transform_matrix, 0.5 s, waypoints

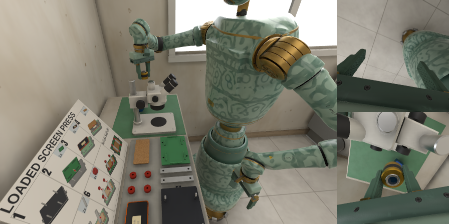R 463 -159 1021, 1 1 -100, 92 39 1, 39. L 137 337 624, 0 0 -100, 0 -100 0, 110. Base. Camera 536 637 1340, -20 -80 -57, -97 25 -2
right matrix: -0.393 0.919 0.010 0.463 0.919 0.393 0.009 -0.159 0.004 0.013 -1.000 1.021; gripper: 0.039
left matrix: 1.000 0.000 0.000 0.137 0.000 -1.000 0.000 0.337 0.000 0.000 -1.000 0.624; gripper: 0.110
base: 0.000 0.000 0.000

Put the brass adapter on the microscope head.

right matrix: -0.776 0.630 0.003 0.440 0.630 0.776 0.010 -0.079 0.004 0.010 -1.000 1.051; gripper: 0.029
left matrix: 1.000 0.000 -0.001 0.137 0.000 -1.000 0.000 0.337 -0.001 0.000 -1.000 0.623
base: 0.000 0.000 0.001
